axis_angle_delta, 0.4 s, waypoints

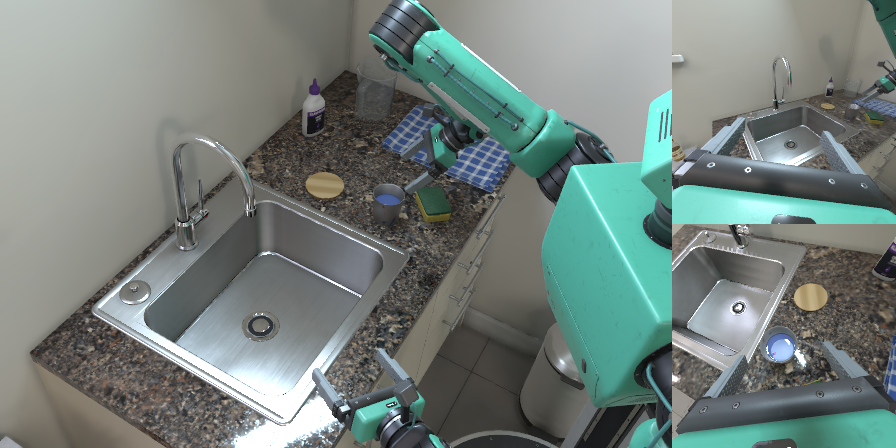R 286 -563 143, 64 -7 -77, -12 -99 0, 110. L 520 38 270, 38 -92 -14, -92 -35 -20, 110. Camera 672 631 1207, -13 -69 -71, -99 13 5

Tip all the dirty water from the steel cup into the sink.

right position: 0.5 1.6 -2.8; rotation: 0.04 0.12 0.99 5.2
left position: 0.0 0.0 0.0; rotation: -0.74 -0.67 -0.03 0.1
